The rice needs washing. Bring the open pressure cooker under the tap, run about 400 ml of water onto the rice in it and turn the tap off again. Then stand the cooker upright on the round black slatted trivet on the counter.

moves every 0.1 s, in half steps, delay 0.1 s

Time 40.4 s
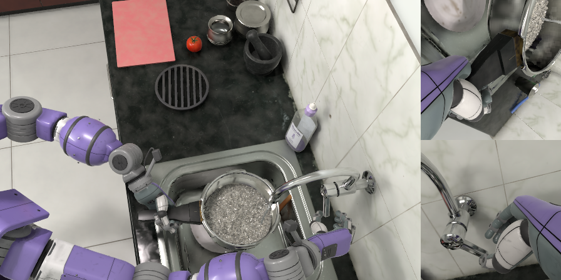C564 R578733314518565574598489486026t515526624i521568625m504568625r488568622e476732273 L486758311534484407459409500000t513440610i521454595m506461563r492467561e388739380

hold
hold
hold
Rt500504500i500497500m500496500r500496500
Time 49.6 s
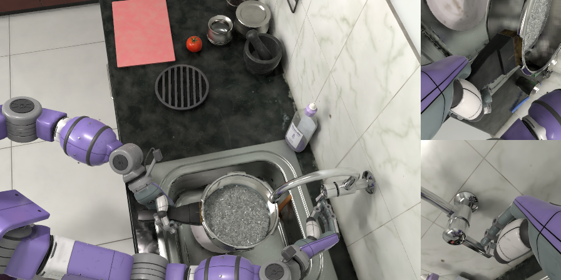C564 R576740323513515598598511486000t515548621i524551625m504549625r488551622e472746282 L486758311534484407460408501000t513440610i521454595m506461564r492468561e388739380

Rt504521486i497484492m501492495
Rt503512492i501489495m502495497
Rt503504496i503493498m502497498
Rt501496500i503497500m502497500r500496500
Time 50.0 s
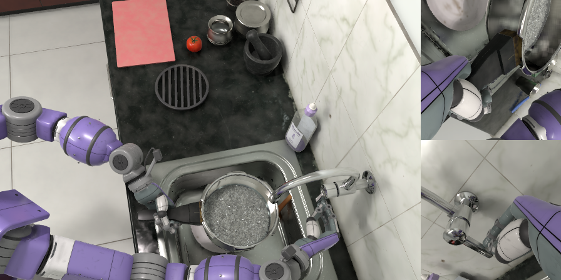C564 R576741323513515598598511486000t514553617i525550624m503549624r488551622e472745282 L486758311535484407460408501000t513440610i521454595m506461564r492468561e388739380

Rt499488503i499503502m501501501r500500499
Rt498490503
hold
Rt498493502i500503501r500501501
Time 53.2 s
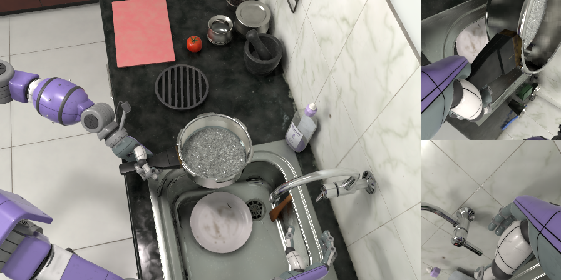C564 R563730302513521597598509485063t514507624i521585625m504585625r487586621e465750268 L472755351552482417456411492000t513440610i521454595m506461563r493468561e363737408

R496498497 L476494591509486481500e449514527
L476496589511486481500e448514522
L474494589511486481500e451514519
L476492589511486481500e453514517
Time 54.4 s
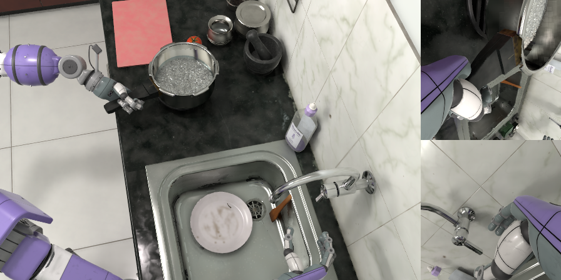C564 R563730302513521597598509485062t515508624i521585625m504585625r487586621e465750268 L459758403572480434459411482000t513440610i521454595m506461564r492468561e340739418

L496522512e498528490
L498518502e500528490
L500512498e501524490
L500508498518500487500e501520492
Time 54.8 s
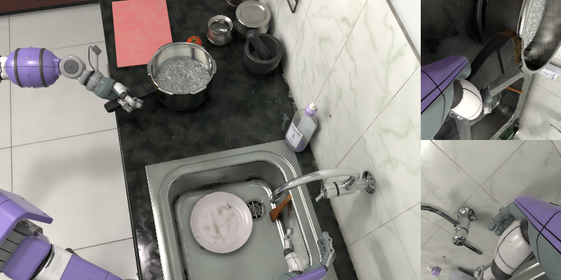C564 R563730302513521597598509485062t515508624i521585625m504585625r487586621e465750268 L458764406573479435459411481000t513440610i521454595m506461564r493468562e339743416

L500506498520500487500e499520492
L498504498520500487500e499518494
L500500498e501512496
L500496498515500492500e502506498
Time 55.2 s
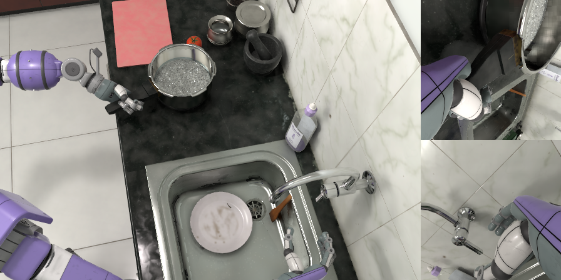C564 R563730302513521597598509485062t515508624i521585625m504585625r487586621e465750268 L458767406573481434459411479000t513440610i521454595m506461564r492468561e340745415

L500494498513500496500
L500494498509500497500
L500496498509500495500
hold
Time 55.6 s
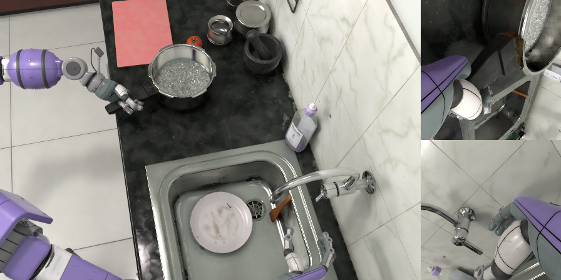C564 R563730302513521597598509485062t515508624i521585625m504585625r487586621e465750268 L459768406574484434463409481000t513440610i521454595m506461563r492467561e341743416

hold
L498500500495498505500t506481485i499510494m500499500r499498499
Lt502494496i500503498m500499501r500499500
Lt500501500i500499500m500499501r500500501
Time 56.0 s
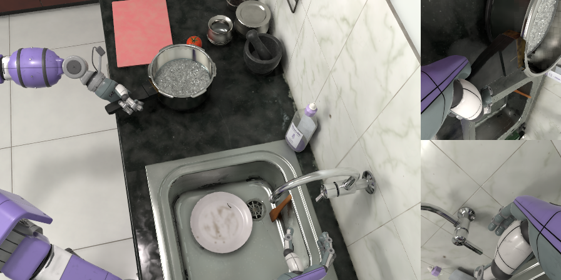C564 R563730302513521597598509485062t515508624i521585625m504585625r487586621e465750268 L459768406575485435468407485000t512441611i521455595m505460563r491466561e341742416

Lt500502500i500498501m500499502
Lt500501500m500498502r500499502
L500502500505500497500t500501500i500499502m500497502
Lt498514506i500490515m499496524r498495524
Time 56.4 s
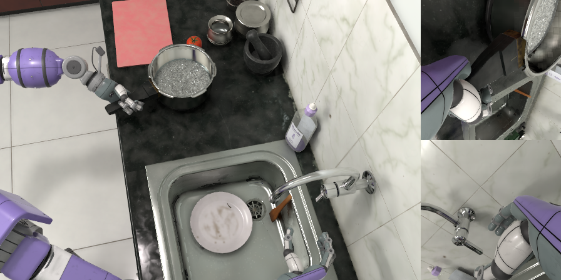C564 R563730302513521597598509485062t515508624i521585625m504585625r487586621e465750268 L459767406574484435466407484000t513445612i521453596m506460565r492467562e341743416

L500502500504498499500t497529510i500474525m499480549r496471551
Lt502540511i500451525m499453554r493438552
Lt503538507i499448511m499454535r498451532
Lt503526502i498465499m499471512r500473510
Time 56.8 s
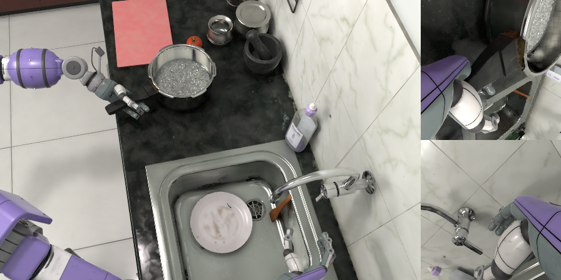C564 R563730302513521597598509485062t515508624i521585625m504585625r487586621e465750268 L459768406574484435465408482041t512478624i521414625m505430620r487426618e341743416

Lt502515500i499493499m500488502r501491502
L500500500i500509502m500494500r500494501
Lt501504500i501513503m500495500r500495500
Li501510502
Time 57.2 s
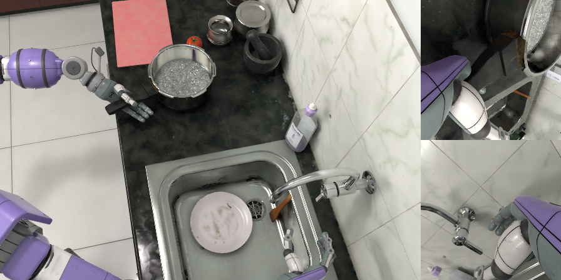C564 R563729302513521597598509485062t515508624i521585625m504585625r487586621e465750268 L459768406574485435465408482079t515498625i520400624m504409625r487408622e341743416

hold
Lr500499500
hold
L500500500
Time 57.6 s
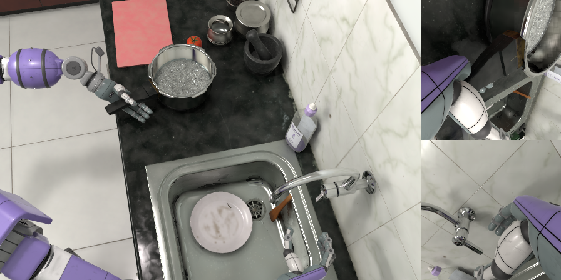C564 R563729302513521597598509485062t515508624i521585625m504585625r487586621e465750268 L459768406574485435465408482077t515500625i521407626m504407625r487407622e341743416

hold
hold
hold
L502502500
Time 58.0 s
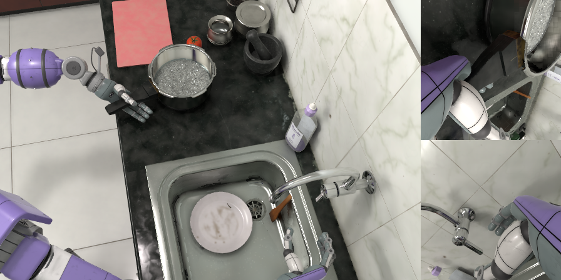C564 R563729302513521597598509485062t515508624i521585625m504585625r487586621e465750268 L459768406574485435465408482077t515500625i521407626m504407625r487407622e341743416

hold
hold
hold
L486502512
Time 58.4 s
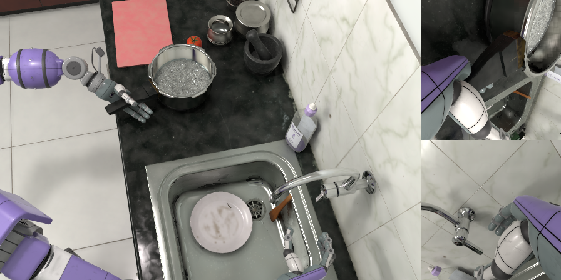C564 R563729302513521597598509485062t515508624i521585625m504585625r487586621e465750268 L459768406574485435465408482077t515500625i521407626m504407625r487407622e341743416

L470506524
L451510541
L439512554
L432506563
